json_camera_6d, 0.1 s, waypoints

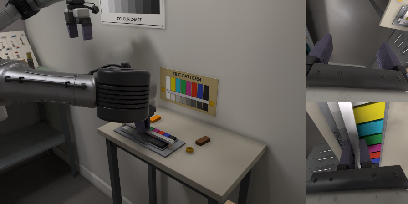R -36 89 866, 8 90 43, 68 -36 64, 14. L -294 -270 990, 3 92 39, 73 25 -63, 94. Base. Camera 464, -3 -92 -39
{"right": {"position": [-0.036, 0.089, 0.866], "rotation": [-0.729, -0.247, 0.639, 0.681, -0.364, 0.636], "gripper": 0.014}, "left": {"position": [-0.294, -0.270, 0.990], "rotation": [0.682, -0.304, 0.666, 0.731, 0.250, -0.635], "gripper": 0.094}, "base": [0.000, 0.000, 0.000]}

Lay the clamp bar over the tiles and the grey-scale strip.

{"right": {"position": [-0.035, 0.097, 0.869], "rotation": [-0.731, -0.246, 0.637, 0.678, -0.366, 0.637], "gripper": 0.006}, "left": {"position": [-0.294, -0.270, 0.990], "rotation": [0.682, -0.304, 0.666, 0.731, 0.250, -0.635], "gripper": 0.094}, "base": [0.001, 0.000, 0.000]}
